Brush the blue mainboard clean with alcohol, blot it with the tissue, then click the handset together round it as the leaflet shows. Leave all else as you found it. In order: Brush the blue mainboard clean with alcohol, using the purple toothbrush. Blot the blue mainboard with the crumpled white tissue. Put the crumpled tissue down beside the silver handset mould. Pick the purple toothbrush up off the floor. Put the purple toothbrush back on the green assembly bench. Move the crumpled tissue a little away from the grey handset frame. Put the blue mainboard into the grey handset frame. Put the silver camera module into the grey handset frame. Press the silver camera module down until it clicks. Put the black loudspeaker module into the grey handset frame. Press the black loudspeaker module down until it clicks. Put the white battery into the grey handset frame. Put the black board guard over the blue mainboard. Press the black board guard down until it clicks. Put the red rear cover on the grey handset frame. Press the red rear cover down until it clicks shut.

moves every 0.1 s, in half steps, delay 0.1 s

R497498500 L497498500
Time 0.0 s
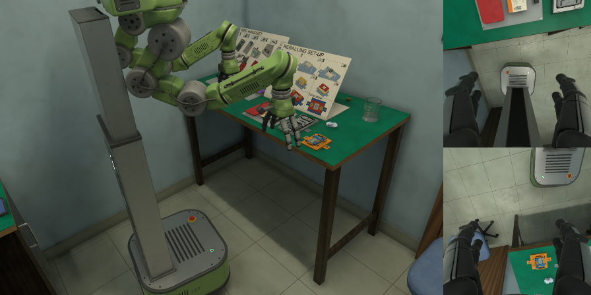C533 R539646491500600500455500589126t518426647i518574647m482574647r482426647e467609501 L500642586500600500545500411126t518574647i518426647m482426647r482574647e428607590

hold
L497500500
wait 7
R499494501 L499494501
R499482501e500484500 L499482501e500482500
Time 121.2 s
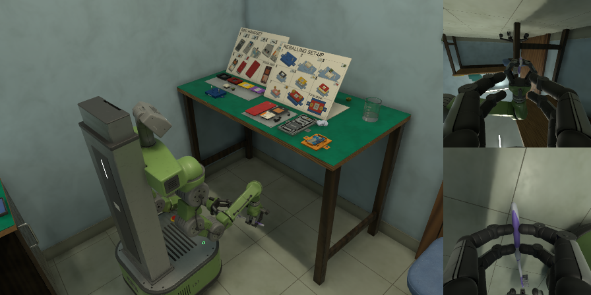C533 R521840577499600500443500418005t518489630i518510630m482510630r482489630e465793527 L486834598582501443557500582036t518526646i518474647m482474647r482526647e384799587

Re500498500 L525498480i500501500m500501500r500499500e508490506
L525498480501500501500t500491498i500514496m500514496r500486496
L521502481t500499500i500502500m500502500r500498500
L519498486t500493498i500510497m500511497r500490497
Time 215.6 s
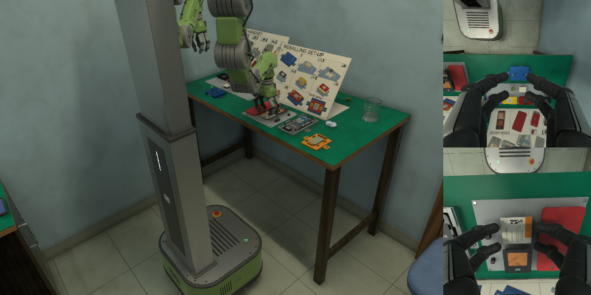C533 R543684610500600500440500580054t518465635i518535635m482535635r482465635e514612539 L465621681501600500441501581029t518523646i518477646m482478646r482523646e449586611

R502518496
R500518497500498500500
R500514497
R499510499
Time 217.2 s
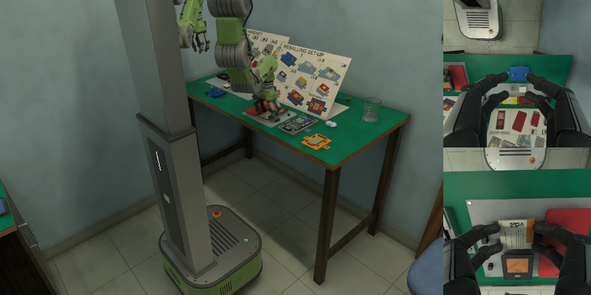C533 R544688610500600500439500579049t518467634i518532633m482532633r482467634e514613539 L465621681501600500441501581029t518523646i518477646m482478646r482523646e449586611

R502488493t500505499i500492498m500492498r500508498
R508476488
R520472474t500506499r500509498
R535478458t500506498r500509497
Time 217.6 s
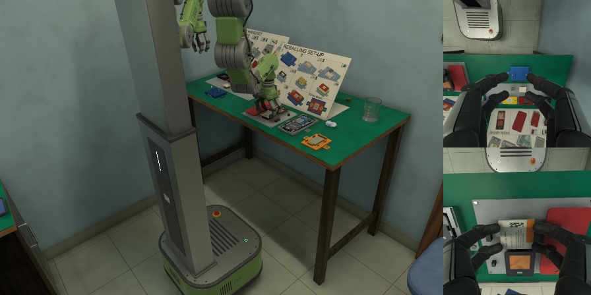C533 R545685608500600500439500579049t518467634i518532633m482532633r482467634e514613538 L465621681501600500441501581029t518523646i518477646m482478646r482523646e449586611

R550486439
R562494426
R570500419500502500500
R571504418
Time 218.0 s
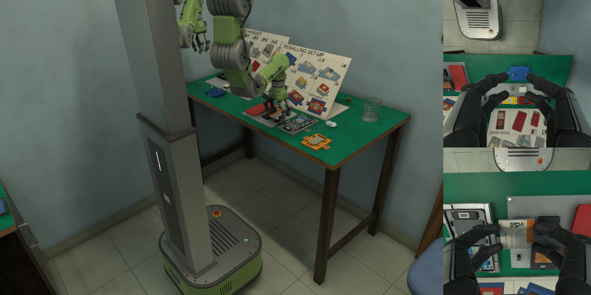C533 R554682597500600500439500579049t518467634i518532634m482532634r482468634e514613531 L465621681501600500441501581029t518523646i518477646m482478646r482523646e449586611

R564506424
R552508438
R537508457
R518510476
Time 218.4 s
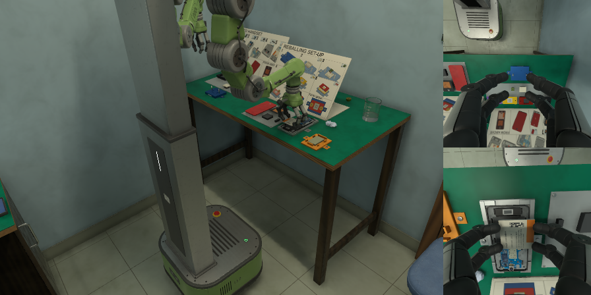C533 R568684581500600501440499580049t518467634i518532634m482532634r482468634e515614526 L465621681501600500441501581029t518523646i518477646m482478646r482523646e449586611

R508508488
hold
hold
hold
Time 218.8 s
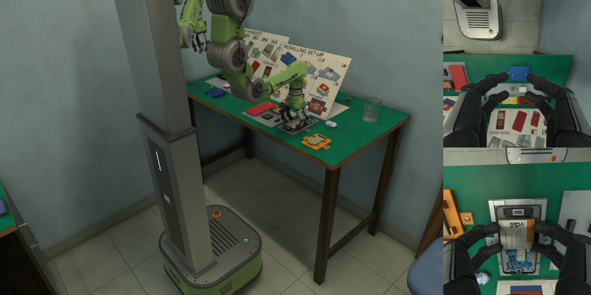C533 R570685579500600500440500580049t518467634i518532634m482532634r482468634e515614525 L465621681501600500441501581029t518523646i518477646m482478646r482523646e449586611

R497502500
R496504501
R497506503
R499506501499500499500
